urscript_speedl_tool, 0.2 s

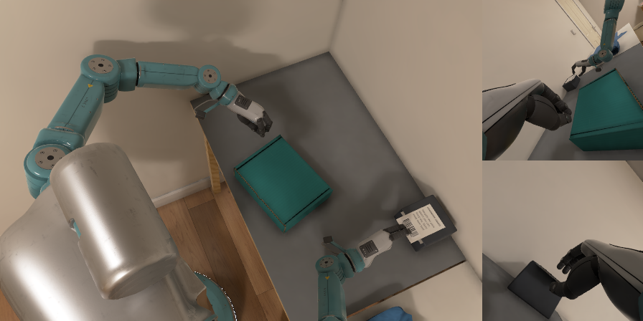R 433 1172 338, 80 47 36, 43 -88 19, 30, tips 15 24 124, 21 69 126, 4 69 125. L 58 1102 623, 38 91 -18, -82 42 38, 0, tips 15 -41 124, 21 -51 126, 4 -49 125. Base. Camera 1254, 0 90 43, 100 0 0

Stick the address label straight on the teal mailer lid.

speedl(in_tool([-0.001, 0.012, 0.026, 0.00, 0.00, 0.00]), a=5) # right
rq_move(177) # right
set_thumb([0.000, 0.000, 0.000]) # right
set_index([0.000, 0.000, 0.000]) # right
set_middle([0.000, 0.000, 0.000]) # right
speedl(in_tool([0.000, 0.000, 0.000, 0.00, 0.00, 0.00]), a=5) # left
rq_move(255) # left
set_thumb([0.000, 0.000, 0.000]) # left
set_index([0.000, 0.000, 0.000]) # left
set_middle([0.000, 0.000, 0.000]) # left
set_base([0.000, 0.000, 0.00])
